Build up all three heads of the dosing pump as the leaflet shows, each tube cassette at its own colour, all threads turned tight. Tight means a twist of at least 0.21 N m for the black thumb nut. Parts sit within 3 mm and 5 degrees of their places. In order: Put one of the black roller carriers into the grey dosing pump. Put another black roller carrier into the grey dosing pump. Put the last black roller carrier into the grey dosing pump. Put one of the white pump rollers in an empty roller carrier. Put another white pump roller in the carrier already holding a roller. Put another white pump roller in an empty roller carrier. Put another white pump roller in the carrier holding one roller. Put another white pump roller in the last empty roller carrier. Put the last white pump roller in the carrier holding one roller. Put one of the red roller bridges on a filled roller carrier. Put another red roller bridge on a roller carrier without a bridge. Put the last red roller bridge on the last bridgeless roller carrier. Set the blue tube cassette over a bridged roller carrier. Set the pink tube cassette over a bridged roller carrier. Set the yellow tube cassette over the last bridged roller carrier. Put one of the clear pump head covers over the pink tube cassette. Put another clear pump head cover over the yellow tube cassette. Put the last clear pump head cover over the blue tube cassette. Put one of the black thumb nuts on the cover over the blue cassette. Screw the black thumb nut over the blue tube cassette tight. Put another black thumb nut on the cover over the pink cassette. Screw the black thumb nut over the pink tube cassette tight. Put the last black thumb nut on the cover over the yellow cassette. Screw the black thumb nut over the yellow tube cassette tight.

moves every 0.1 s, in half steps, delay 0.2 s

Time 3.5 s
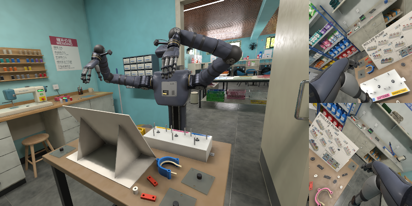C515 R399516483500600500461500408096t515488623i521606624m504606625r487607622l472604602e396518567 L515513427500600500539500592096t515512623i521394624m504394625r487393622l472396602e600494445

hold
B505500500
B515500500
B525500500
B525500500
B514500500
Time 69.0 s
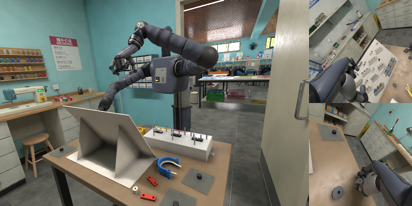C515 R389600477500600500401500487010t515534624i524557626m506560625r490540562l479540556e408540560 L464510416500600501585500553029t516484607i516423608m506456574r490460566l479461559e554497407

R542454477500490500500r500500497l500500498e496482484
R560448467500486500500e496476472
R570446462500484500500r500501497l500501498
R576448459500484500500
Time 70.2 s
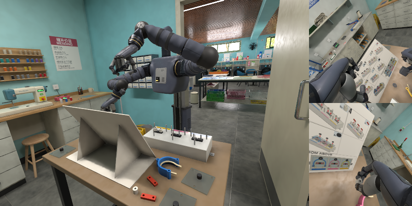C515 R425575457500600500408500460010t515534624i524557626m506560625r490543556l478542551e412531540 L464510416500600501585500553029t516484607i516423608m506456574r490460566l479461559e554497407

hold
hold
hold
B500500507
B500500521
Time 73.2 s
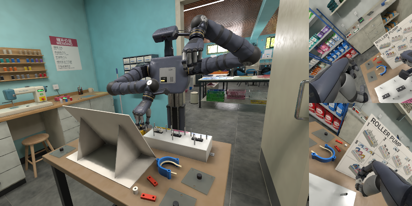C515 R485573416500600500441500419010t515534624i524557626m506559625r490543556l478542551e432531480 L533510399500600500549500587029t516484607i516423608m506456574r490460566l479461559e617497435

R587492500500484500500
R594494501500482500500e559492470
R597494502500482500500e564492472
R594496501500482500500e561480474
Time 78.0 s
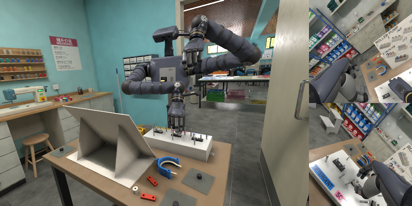C515 R525579416498600500479500402026t515526624i523568626m506568625r490541566l479539559e455529470 L534510399500600500549500587029t516484607i516423608m506456574r490460566l479461559e617497435

R508476514500464504500
R511480519500464504500
R511486521500464504500e479482503
R513494525499464503500e481488503
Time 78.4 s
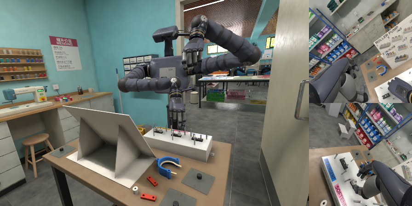C515 R527573420494600500510500400026t515526624i523568626m506568625r490540566l479539560e450525470 L534510399500600500549500587029t516484607i516423608m506456574r490460566l479461559e617497435

R513500527499464503500e480490504
R513504527500464504500e484496504
R513506525498464505500e489500504
R514510526499464503500e485500506
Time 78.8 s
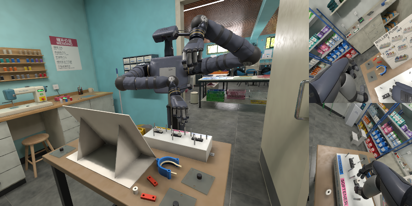C515 R529573424492600497533500406026t515526624i523568626m506568625r490540566l479539560e447523471 L534510399500600500549500587029t516484607i516423608m506456574r490460566l479461559e617497435

R514514526499464503500
R512514526497464504500
R511514524497464504500
R510516522498464501500
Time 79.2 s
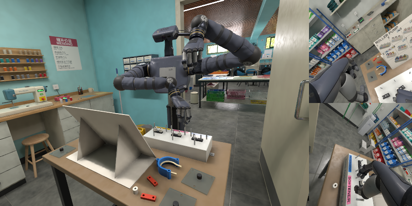C515 R532576430490599493557500418026t515526624i523568626m506568625r490540566l479539560e444523472 L534510399500600500549500587029t516484607i516423608m506456574r490460566l479461559e617497435

R511518521498464501500
R509520520496464502500
R508522519497464504500
R507522517496464502500
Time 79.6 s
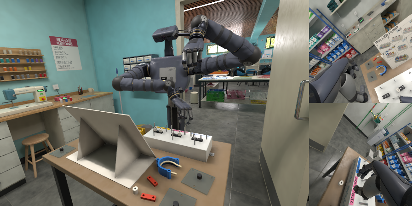C515 R534579434491599489577500436026t515526624i523568626m506568625r490540566l479539560e442524473 L534510399500600500549500587029t516484607i516423608m506456574r490460566l479461559e617497435

R508524514496464502500e494494501
R505526513496464502500
R504526511496464502500
R503528510496464502500
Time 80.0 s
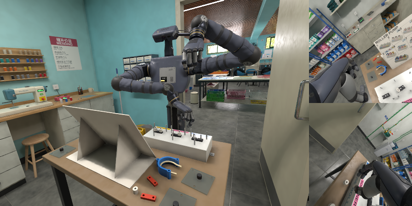C515 R536585437492598484591500459026t515526624i523568626m506568625r490540566l479539560e441523473 L534510399500600500549500587029t516484607i516423608m506456574r490460566l479461559e617497435

R501528506496466500500
R501524502497470499500
R500516500500482500500
R500504500500492500500
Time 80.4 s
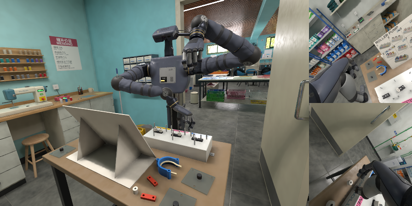C515 R537591438497598479599500485026t515526624i523568626m506568625r490540566l479539560e441523473 L534510399500600500549500587029t516484607i516423608m506456574r490460566l479461559e617497435

hold
hold
hold
hold
R500520500
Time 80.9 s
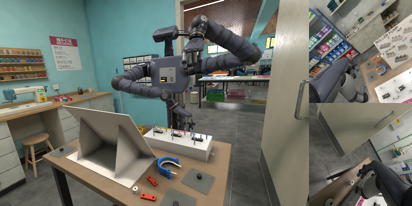C515 R537591438497598479599500487026t515526624i523568626m506568625r490540566l479539560e441523473 L534510399500600500549500587029t516484607i516423608m506456574r490460566l479461559e617497435

R499538498
R500544500
R500538500
R500528500
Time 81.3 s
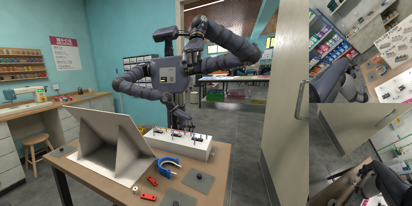C515 R536598438497598480599500486026t515526624i523568626m506568625r490540566l479539560e442527474 L534510399500600500549500587029t516484607i516423608m506456574r490460566l479461559e617497435

R500518500e506506499
R500510500e504500498
hold
hold
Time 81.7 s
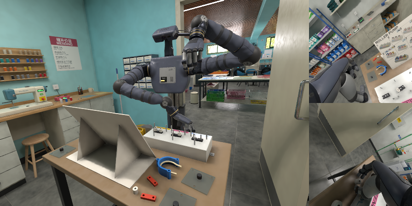C515 R537602438497598479599500487026t515526624i523567626m506568625r490540566l479539560e443529474 L534510399500600500549500587029t516484607i516423608m506456574r490460566l479461559e617497435

Rt500504500i500496500m500496500
Rt500505500i500495500m500495500
Ri500494500m500495500
Rt500504500i500494500m500495500
Rt500504500i500494500m500495500
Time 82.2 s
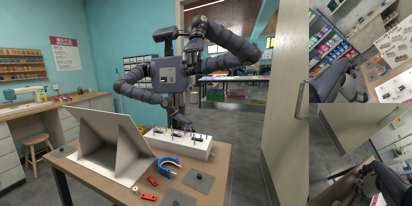C515 R537602438497598479599500487018t515530624i523564626m506564625r490540566l479539560e443529474 L534510399500600500549500587029t516484607i516423608m506456574r490460566l479461559e617497435

Rt500504500i500493499m500495500
Rt500502500i500493499m500495500
Rt500502499i500497499m500499499
Rt501507498i499497499m500498499r500500498l500500499
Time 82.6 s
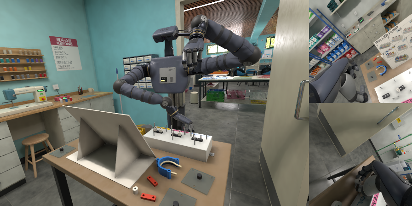C515 R537602438497598479599500486012t515532625i524559626m506559626r490540566l479539560e443529474 L534510399500600500549500587029t516484607i516423608m506456574r490460566l479461559e617497435

Rt501513496i499496498m500497497r500500497l500500497
R498500501i499495498m499495498l501500497
R498492501i499494498r500500497
R500480500500498500500t501509497r500500497l501501498
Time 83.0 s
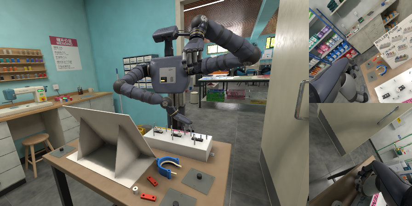C515 R537602438497598479599500486009t515534624i524558626m506559625r490540564l479539557e443529474 L534510399500600500549500587029t516484607i516423608m506456574r490460566l479461559e617497435

R499458498500488500500t501507498i499495499m500496499l500500498
R497442499500478500500r500500497l500500498
R496430497500470500500t502508498l500500498
R494422497500466500500i499495498r500501497l500501498
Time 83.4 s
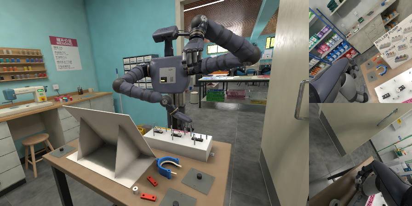C515 R536594438499598479600500495009t515534624i524558626m506558625r490540561l479540555e441523473 L534510399500600500549500587029t516484607i516423608m506456574r490460566l479461559e617497435

R491418491500464500500t501509498i499494498m500496498l500501498
R486420487501462502500t501510497r500501498l500501498
R475426479501462502500t501512497i499494498m500495498r500501498
R467436473500464500500l500501499
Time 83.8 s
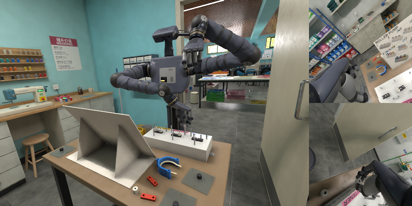C515 R535579437503598479598500517009t515534624i524558626m506558625r490541558l478541553e440517473 L534510399500600500549500587029t516484607i516423608m506456574r490460566l479461559e617497435

R453462460500464500500i498493498r500501499l500501499
R444490451502464499500r500501499e510508497
R444510451502466499500
R451518456500470500500t501509497i499494498m500496498r499501499
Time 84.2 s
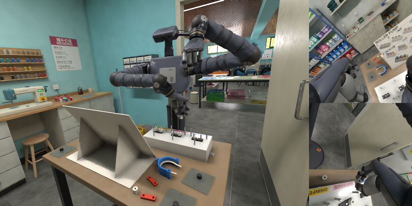C515 R527568430509598481590500543009t515534624i524558626m506558625r490542556l478542551e440517473 L534510399500600500549500587029t516484607i516423608m506456574r490460566l479461559e617497435

R465522469499476503500t501508497
R478522480499482503500t501509497
R491514491t501509497i499495498m500497498
Rt501508498
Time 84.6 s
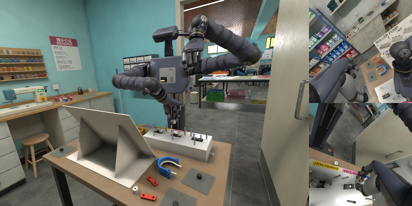C515 R518572421513598483579500561009t515534624i524558626m506558625r490543556l478542551e445520471 L534510399500600500549500587029t516484607i516423608m506456574r490460566l479461559e617497435

Rm500497499
hold
R500502500
R501510497
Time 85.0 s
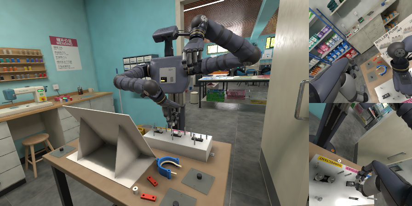C515 R517573421513598484578500563009t515534624i524558626m506558625r489543556l478542551e445521471 L534510399500600500549500587029t516484607i516423608m506456574r490460566l479461559e617497435

R500518496
R500520496
R501518497
R500516500
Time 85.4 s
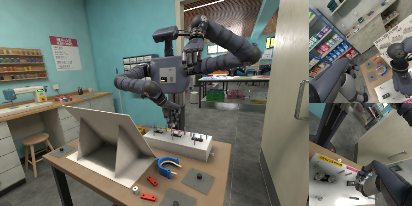C515 R517575420513598484578500563009t515534624i524558626m506558625r489543556l478542551e446522471 L534510399500600500549500587029t516484607i516423608m506456574r490460566l479461559e617497435

R498512501
R498512501
R500510500
R500506500
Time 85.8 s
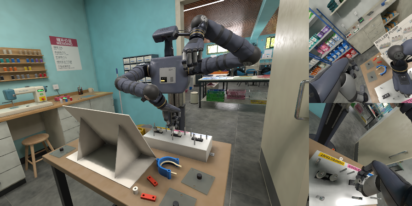C515 R517579420513598484578500563009t515534624i524558626m506558625r489543556l478542551e447524471 L534510399500600500549500587029t516484607i516423608m506456574r490460566l479461559e617497435

R500502500
hold
hold
hold
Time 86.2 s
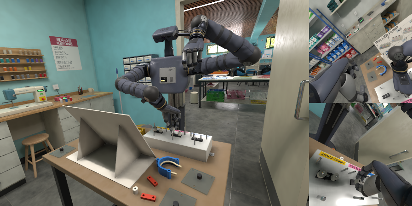C515 R517580420513598484578500562009t515534624i524558626m506558625r489543556l478542551e447525471 L534510399500600500549500587029t516484607i516423608m506456574r490460566l479461559e617497435

R500510500
R500520500e503504501
R501522502
R500516500
R500512500
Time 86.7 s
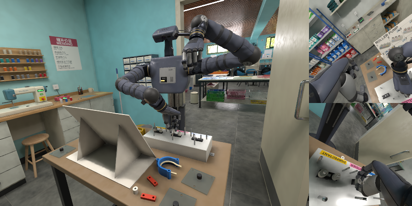C515 R517583420513598484578500562009t515534624i524558626m506558625r489543556l478542551e448525471 L534510399500600500549500587029t516484607i516423608m506456574r490460566l479461559e617497435

R500506500t502506498i499496499m500498499
Rt501502500i500499500m500499500
R500502500t500499500i500501500m500501500
Rt500498500i500502500m500502500
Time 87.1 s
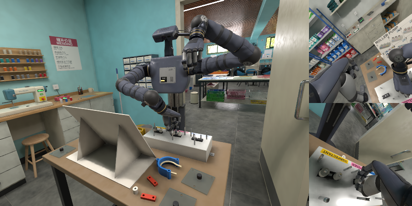C515 R517585420513598484578500562010t515533624i524558626m506558625r489543556l478542551e448526471 L534510399500600500549500587029t516484607i516423608m506456574r490460566l479461559e617497435

Rt500497500i500504500m500504500
Rt500496500i500505500m500505500
Rt500495500i500507500m500506500r500499504l501498503
Rt500497500r500499503l500499503
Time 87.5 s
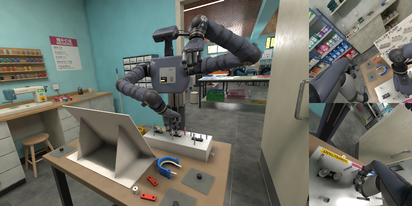C515 R517585420513598484578500562017t515530625i524562626m506562625r489543556l478542551e448527471 L534510399500600500549500587029t516484607i516423608m506456574r490460566l479461559e617497435

Rt500499500i499503500r500498507l501498505
Rr500499504l500499503
Rl500500502 L503498501500498500500
R500496500r500500502l500500502 L513492502500490500500
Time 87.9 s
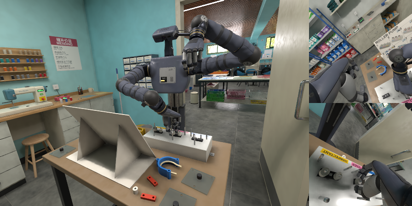C515 R517585420513598484578500562024t515527625i524567626m506566625r490541562l478540556e448527471 L534510399500600500549500587029t516484607i516423608m506456574r490460566l479461559e617497435

R500492500t500499500i500501500m500502500 L524484503500480500500
R501480502r500500502 L540484506500470500500
R500466504r500500502l501500502 L551490506500464500500
R501450515 L557496508500464500500
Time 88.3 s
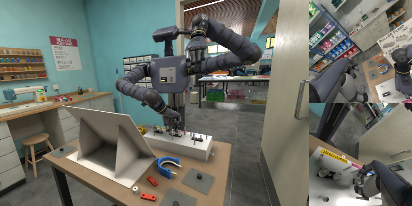C515 R517583420513598484578500562026t515527625i524567626m507568625r490541564l478540558e448526471 L539507399499600501537500593029t516484607i516423608m506456574r490460566l479461559e619495436

R503446530r500500502e467470507 L557496508500464500500
R504466553500504500500l500499501e453478514 L554498507500462500500
R504492571500510500500e444496523 L554500507499462498500
R505510563500520500500e448502526 L554504507501464497500
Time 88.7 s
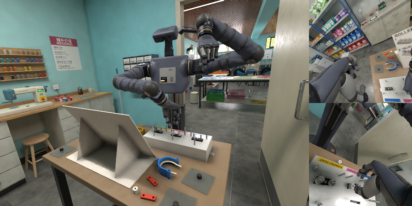C515 R518574428512598483579501561027t515526624i524568626m507568625r490540566l478539560e441521473 L552507401499600500506500600029t516484607i516423608m506456574r490460566l479461559e625495440

R504516548502530499500 L553506505502464499500e525490521
R505518538502536499500 L543512504500468500500e522488520
R506520536500536500500 L531516503500476500500e514496513
R504522537499536498500 L515512503501488497500e507500505
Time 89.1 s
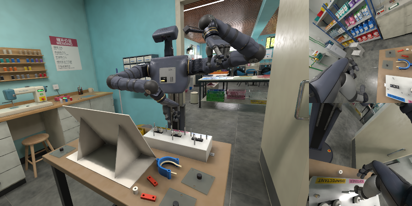C515 R519577439508598481591501541027t515526624i524568626m507568625r490540566l478539560e431521478 L563509402499600500481500598029t516484607i516423608m506456574r490460566l479461559e630494444

R503524535499536498500
R503526530500536500500 L497498499500500500500
R503530526500536500500
R504532523502536499500
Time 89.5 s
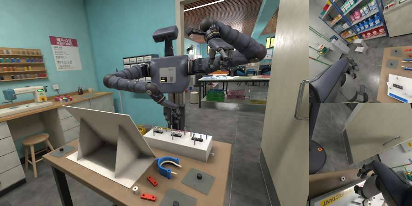C515 R519583445502598479599501516027t515526624i524568626m507568625r490540566l478539560e425519482 L564509402499600500478500598029t516484607i516423608m506456574r490460566l479461559e630494444

R503534519502536499500
R502534512499532498500
R501530506499526498500e500522504
R500518504500516500500e501512502
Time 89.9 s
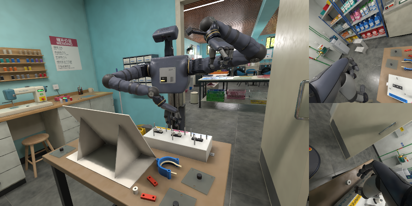C515 R520589449498598479600500494027t515526624i524568626m507568625r490540566l478539560e424521483 L564509402499600500478500598029t516484607i516423608m506456574r490460566l479461559e630494444

L500500500
hold
R500500500500500500500
R500502500
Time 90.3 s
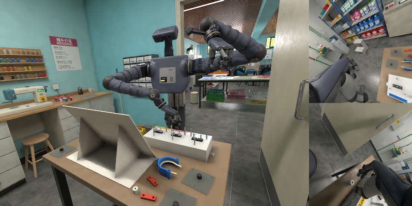C515 R520591449497598479599500487027t515526624i524568626m507568625r490540566l478539560e424523483 L564510402499600500478500598029t516484607i516423608m506456574r490460566l479461559e630494444

R499518498
R499536498
R500542500
R499538498
R500528500
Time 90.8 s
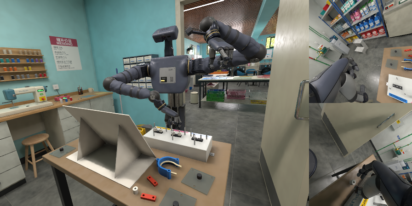C515 R519597449497598479599500487027t515526624i524568626m507568625r490540566l478539560e425527484 L564510402499600500478500598029t516484607i516423608m506456574r490460566l479461559e631494444

R500518500
R501510502
hold
hold
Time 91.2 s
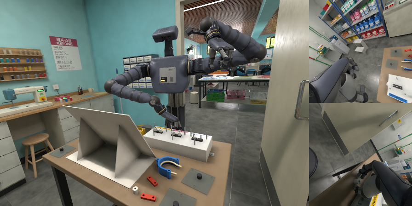C515 R520602449497598479599500486027t515526624i523567626m507568625r490540566l478539560e425530484 L564510402499600500478500598029t516484607i516423608m506456574r490460566l479461559e631494444

Rt500505500i500495500m500495500
Ri500494500
Rt500505500i500494500m500495500
Rt500505500i500493500m500494500
Rt500505500i500493500m500494500
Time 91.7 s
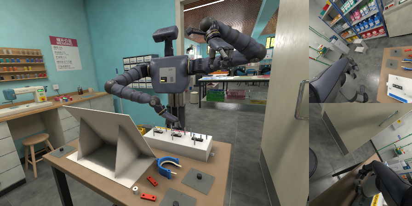C515 R520602449497598479599500487018t515530625i523563626m507564626r490540566l478539560e425530484 L564510402499600500478500598029t516484607i516423608m506456574r490460566l479461559e631494444

Rt500505500i500493499m500494500
Rt500502499i500496498m500499499
Rt500506498i500496498m500498498r500500499l501500499
Rt501511496i499495498m499496497r500500497l501500497
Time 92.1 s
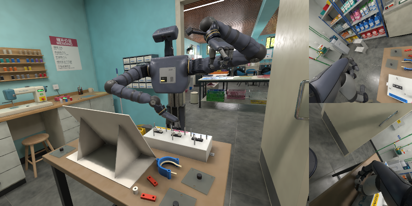C515 R520602449497598479599500487011t515532625i524558626m507559626r490540566l478539560e425530484 L564510402499600500478500598029t516484607i516423608m506456574r490460566l479461559e631494444

Rt501513496i499494498m499495498
R499500498r500500497
R499490498m500495498r500500497l501501497
R502480499i498493498
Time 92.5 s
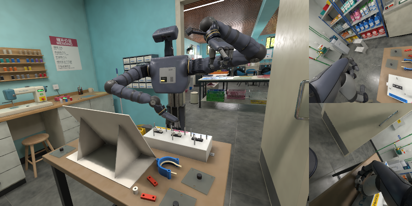C515 R520602449497598479599500486009t515535624i524558625m506559625r490540563l479539557e425530484 L564510402499600500478500598029t516484607i516423608m506456574r490460566l479461559e631494444

R519466492m500494498r500500497
R538458482t501507498i499495499m500496499r500501497l500500498
R559454470l500500498
R573454462r500501497l500500498
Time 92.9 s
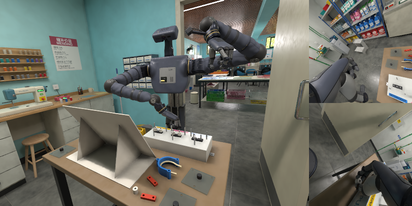C515 R522597447497598479599500487009t515534624i524558626m506559625r490540561l479540555e428527481 L563509402499600500478500598029t516484607i516423608m506456574r490460566l479461559e630494444

R574452453500494500500m500496498l500501498e571466455
R569448442500488500500e569462460
R551448431500478500500e563476470
R532448421500468500500t501510497i498495498m500496498r500501499l500501499e557500480
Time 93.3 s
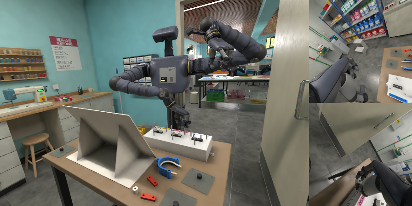C515 R537586438497598479599501489009t515534624i524558626m506559625r490541557l479540552e442520472 L564510402499600500478500598029t516484607i516423608m506456574r490460566l479461559e630494444

R509450413499464498500t501511497i498494498m500495498e551514486
R494456414499464498500r500501499e554514486
R488466420497466499500r500501499
R487476430498472501500
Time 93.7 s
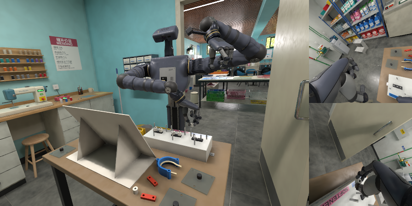C515 R542575419503598480599500515009t515534624i524558626m506559625r490542556l478542551e454521468 L564510402499600500478500598029t516484607i516423608m506456574r490460566l479461559e630494444

R488494449500480500500 L501500502
R493506470500486500500
R497508486498492501500t500509497i499494498m500496498
R497504495t500507498i499495498
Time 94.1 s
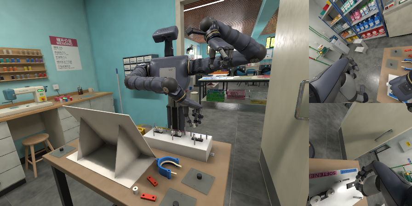C515 R541572408507598481595499530009t515534624i524558626m506559625r490543556l478542551e466522467 L564510402499600500478500598029t516484607i516423608m506456574r490460566l479461559e630494444

hold
Rt501508498m500497499
hold
R499510498
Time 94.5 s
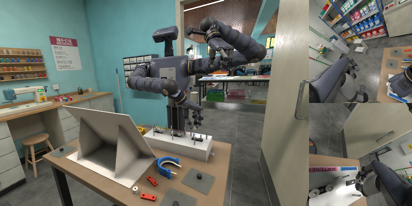C515 R540573407507598480594500533009t515534624i524558626m506559625r490543556l478542551e467522467 L564510402499600500478500598029t516484607i516423608m506456574r490460566l479461559e630494444

R499518498
R499522498
R499518498
R500516500
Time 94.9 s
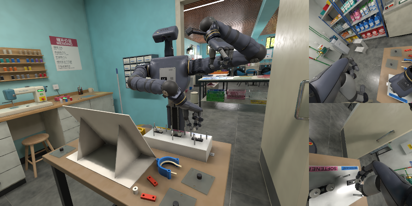C515 R540575407507598480595500533009t515534624i524558626m506559625r490543556l478542551e468524467 L564510402499600500478500598029t516484607i516423608m506456574r490460566l479461559e630494444

R501514502
R501512502
R498510501
hold
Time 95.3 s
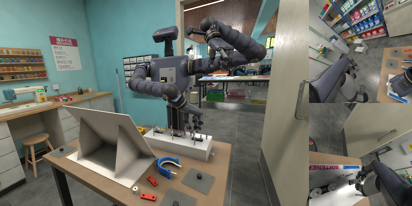C515 R540579407506598480595500533009t515534624i524558626m506559625r490543556l478542551e468526467 L564510402499600500478500598029t516484607i516423608m506456574r490460566l479461559e630494444

R500502500
hold
hold
R500510500
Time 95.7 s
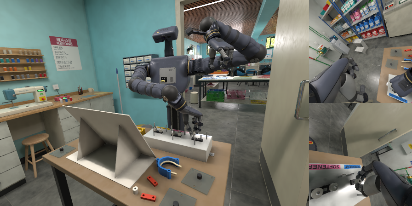C515 R540580406506598480595500533009t515534624i524558626m506559625r490543556l478542551e468526467 L564510402499600500478500598029t516484607i516423608m506456574r490460566l479461559e630494444

R500520500
R500520500
R500516500
R500512500
